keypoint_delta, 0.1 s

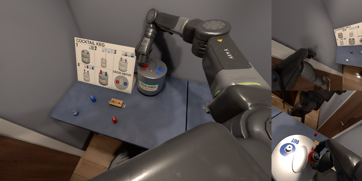R 53 447 521, -2 100 0, -50 -1 -86, 38, tips 15 20 125, 23 73 126, 6 74 126, -10 40 65, -22 40 58. L -464 50 110, 0 100 0, 40 0 -92, 96, tips 15 12 123, 21 -106 124, 4 -106 125, -13 -107 122, -28 -104 102. Base. Head -23 54. Camera 662, 0 81 58, 100 0 0

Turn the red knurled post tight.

R499501500477499510528500494t500500500i500500500m500500500r500500501l500500500 L500500500 B500500500
